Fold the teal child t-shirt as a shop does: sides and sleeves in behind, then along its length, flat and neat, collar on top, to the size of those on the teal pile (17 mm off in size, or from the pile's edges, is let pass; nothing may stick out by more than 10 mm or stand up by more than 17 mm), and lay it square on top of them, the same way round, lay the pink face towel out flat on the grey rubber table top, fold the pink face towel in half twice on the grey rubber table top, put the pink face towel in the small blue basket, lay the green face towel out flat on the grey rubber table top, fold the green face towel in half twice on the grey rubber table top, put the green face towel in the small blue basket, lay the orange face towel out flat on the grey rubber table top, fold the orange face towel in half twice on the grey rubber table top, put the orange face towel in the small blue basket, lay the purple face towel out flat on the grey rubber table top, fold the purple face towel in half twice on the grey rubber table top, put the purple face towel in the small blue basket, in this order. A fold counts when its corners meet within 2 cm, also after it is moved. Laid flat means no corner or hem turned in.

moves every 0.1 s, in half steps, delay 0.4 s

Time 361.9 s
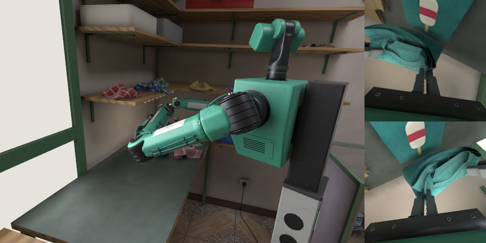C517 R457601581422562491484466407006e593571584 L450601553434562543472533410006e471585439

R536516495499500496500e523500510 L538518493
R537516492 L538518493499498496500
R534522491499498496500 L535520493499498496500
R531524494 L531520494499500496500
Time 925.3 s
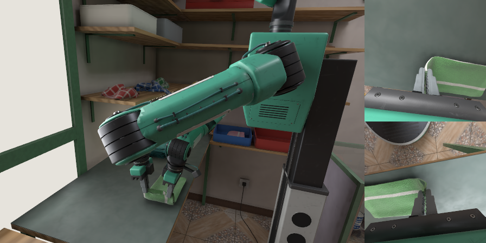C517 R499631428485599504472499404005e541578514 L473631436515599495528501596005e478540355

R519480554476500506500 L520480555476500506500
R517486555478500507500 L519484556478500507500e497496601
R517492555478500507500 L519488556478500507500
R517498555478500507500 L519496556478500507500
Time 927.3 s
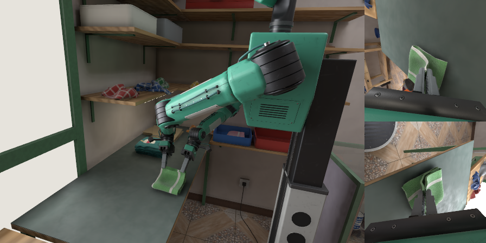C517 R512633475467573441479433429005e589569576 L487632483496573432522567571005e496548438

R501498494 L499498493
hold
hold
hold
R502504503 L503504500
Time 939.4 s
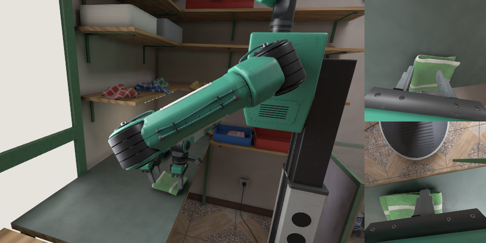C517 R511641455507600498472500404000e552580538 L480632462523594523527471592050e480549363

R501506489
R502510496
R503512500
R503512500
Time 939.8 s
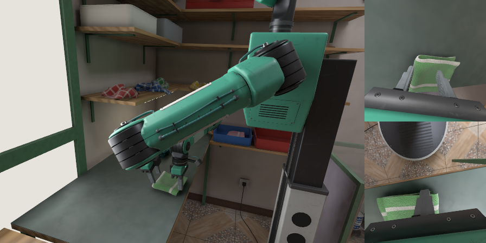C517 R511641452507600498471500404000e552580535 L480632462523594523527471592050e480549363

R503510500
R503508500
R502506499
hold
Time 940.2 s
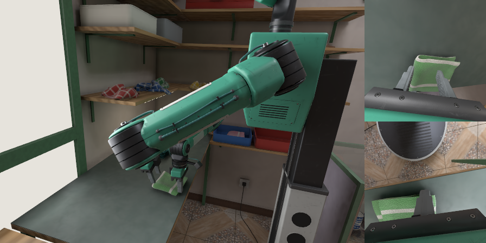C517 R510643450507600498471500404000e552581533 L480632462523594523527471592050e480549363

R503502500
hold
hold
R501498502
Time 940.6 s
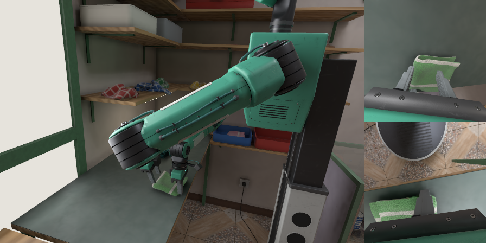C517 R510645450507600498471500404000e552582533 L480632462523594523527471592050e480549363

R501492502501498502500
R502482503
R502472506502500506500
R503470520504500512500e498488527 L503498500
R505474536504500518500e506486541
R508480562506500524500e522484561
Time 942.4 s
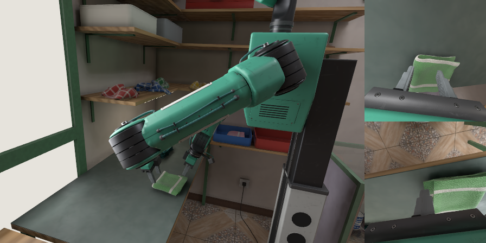C517 R515641483467594510472500404000e568574562 L480632463523594523527471592050e480549363

hold
R500506497
R501510494
R502514493
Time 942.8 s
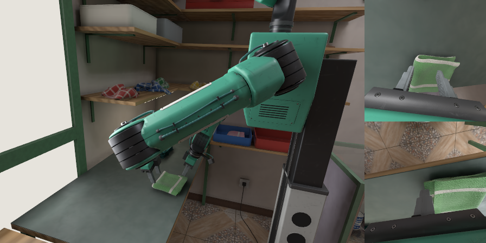C517 R515641483467594510472500404000e569574562 L480632463523594523527471592050e480549363

R502514496
R502510499
hold
R502500499
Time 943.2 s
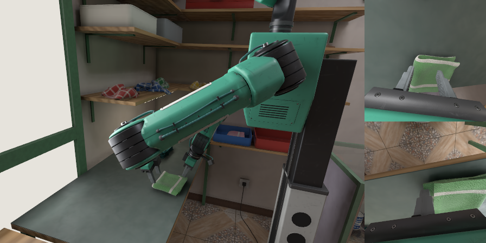C517 R515643482467594510472500404000e569575562 L480632463523594523527471592050e480549363

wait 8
R499500498
R496500498
R496500498
R496500498
R495500496
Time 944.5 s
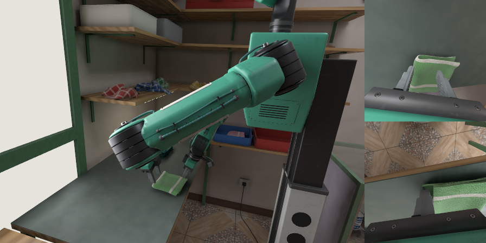C517 R515645482467594510471500404000e569575561 L480632463523594523527471592050e480549363

R495498496
hold
R500500500
hold
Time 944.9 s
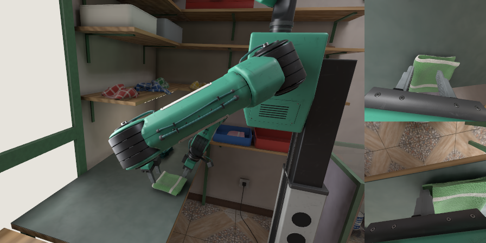C517 R514645482467594510472500404000e568575560 L480632463523594523528471592050e480549363

hold
R500496500
R500492500
R502486499
R501480494
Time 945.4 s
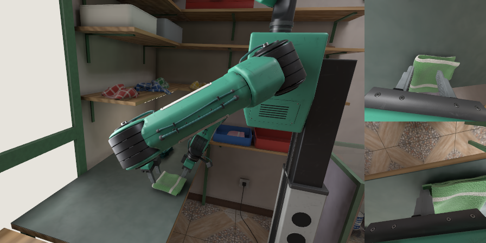C517 R513645481467594510472500404000e568576560 L480632463523594523527471592050e480549363

R498476484499500498500
R496480472498500494500
R496490465497500492500
R497498464498500491500e475504474
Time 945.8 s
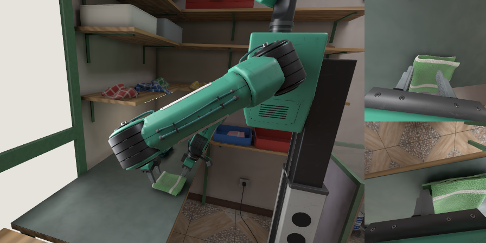C517 R513643481467594510472500404000e568575560 L480632463523594523527471592050e480549363

R500504477
R500508490499500498500
hold
hold
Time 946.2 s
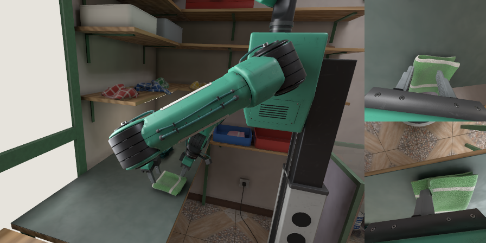C517 R512640475471595508472500404000e564576557 L480632462523594523527471592050e480549363

hold
hold
hold
R506500511
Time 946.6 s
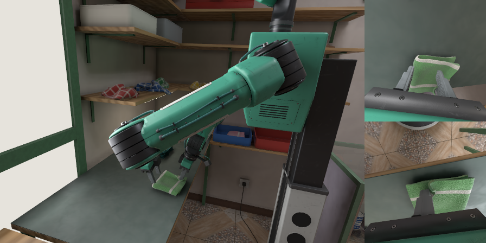C517 R511641473473596508471500404000e562577554 L480632463523594523528471592050e480549364

R509500521
R512498531
R514496540
R512490539502500499500
R509484528
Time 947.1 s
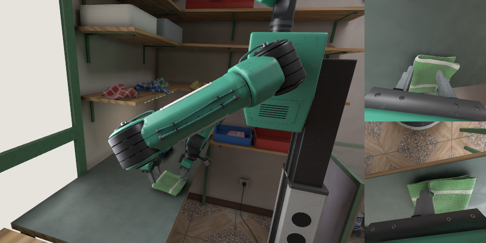C517 R512641475473596508472500404000e563577555 L480632462523594523527471592050e480549364

R505478516
R504478505e494488512
R503486500
hold
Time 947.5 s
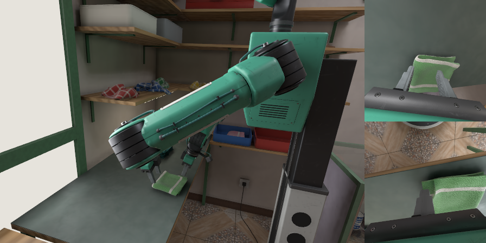C517 R514640482473596508472500404000e567574561 L480632463523594523527471592050e480549363

hold
R498496491 L512498516496500501493
R496494482 L523500536488500504500
R494494476 L531502552481500505493
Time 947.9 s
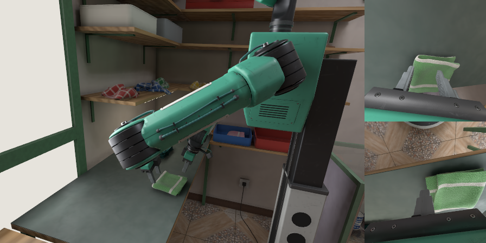C517 R515637484474596508472500404000e567572564 L480632462523594523527471592050e480549363

R493496472 L534502560476500506500
R493498468 L532506561476500508493
R493504465498500501500 L529510556479500509500
R493510468 L523518543482500506493
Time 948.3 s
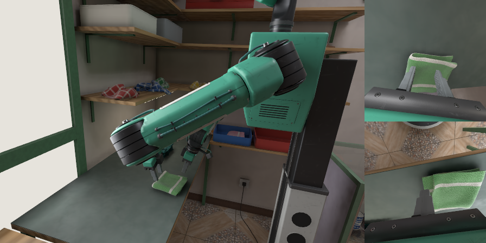C517 R514636481474596508472500404000e566573562 L483633468522596518528477593036e479549369

R494516476 L515524529485500504500
R497522487 L508528514491500502493e510508543
R499524493e495502494 L504526505
R502520496 L503518500501500502494
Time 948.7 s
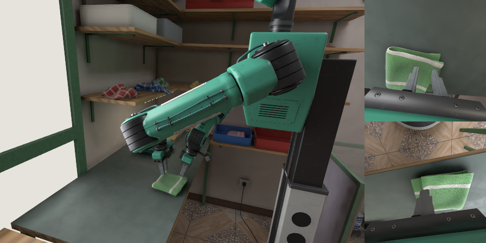C517 R512636475474596508471500404000e563575556 L489634479517598503528492596029e479551390

R502514499 L504512499
R503508500 L502506499500500500497
hold
R502500499
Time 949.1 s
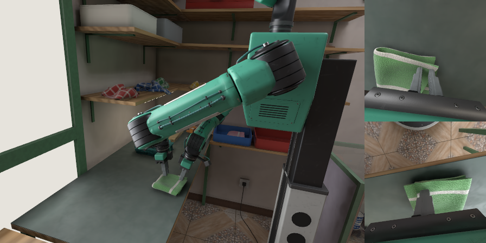C517 R511641472473596508472500404000e562577553 L490641484516599495528500596007e481553400

hold
hold
hold
L500498497
hold
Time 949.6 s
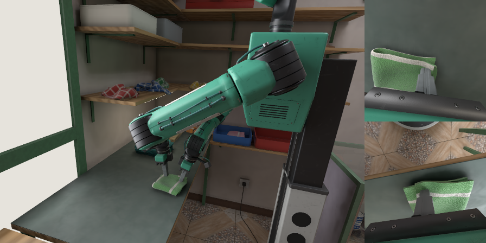C517 R511643472473596507472499404000e562577553 L491642484516599495528500596000e482554400

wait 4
L500500497
hold
L502500499
hold
hold
hold
R499500506 L497498500
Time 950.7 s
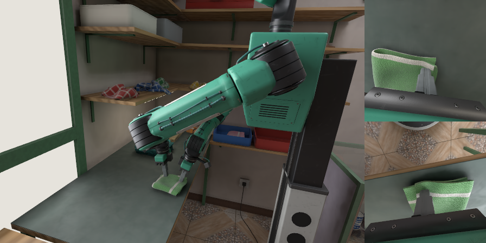C517 R511643472473596507472499404000e562577553 L491642483516599495528500596000e482554400

R497498512 L491498502
R497498515 L488500501
R497500515 L490500500
R495500514 L491498502
R495498514 L491498502
R497498510
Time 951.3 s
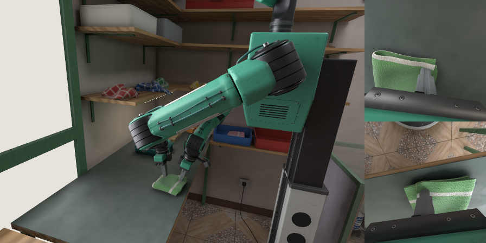C517 R511643474473596507472499404000e562577554 L489642484516599495528500596000e482554400

L499498498
L500498500
hold
hold
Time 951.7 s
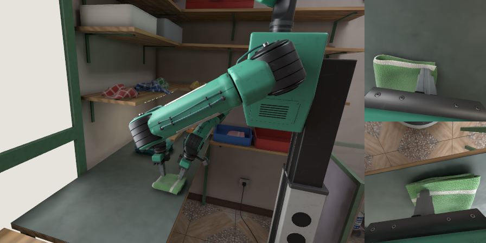C517 R510643477473596507472499404000e563576556 L487642484516599495528500596000e482553401

hold
R500494500 L502494499
R502486499502500499507 L502486499501500502507
R499470496 L499468496
R497456487502500496523 L499456488503500500520
R492458461509500488500e447498458 L491458462510500497500
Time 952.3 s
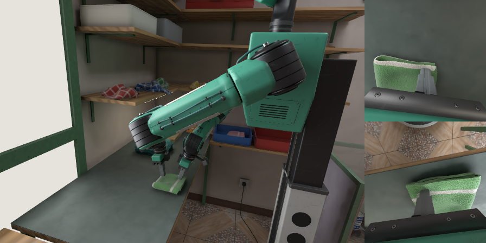C517 R509643477473596507472499404000e563576556 L487642484516599495528500596000e482553401

R487468431518500481519e422504413 L479468430521500494518
R481482414525502480500e419508383 L472484412528498491500
R481494414526502482507e430508377 L474496414528498491508
R488502436522502486500e451504401 L482506435522500493500
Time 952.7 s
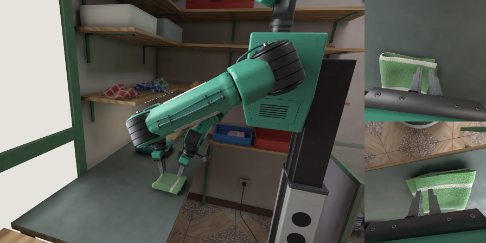C517 R509638477474596508472500404014e561575556 L487638484515599496529499596014e479551398

R495504461514500492500 L491508462516500495500
R499504486506500495500 L499506486509500498500
R500502497502500499500
hold
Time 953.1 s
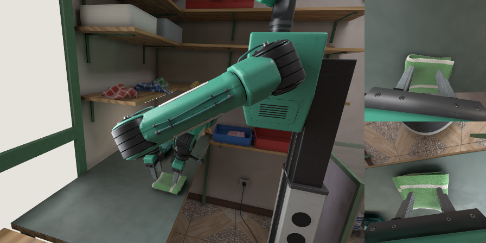C517 R505633460489596524472520406050e545576534 L481632467520597515527480594050e478549372

R503498500 L500498500
R503500500 L502500499
R503510500 L503508500
R503522500 L502520503
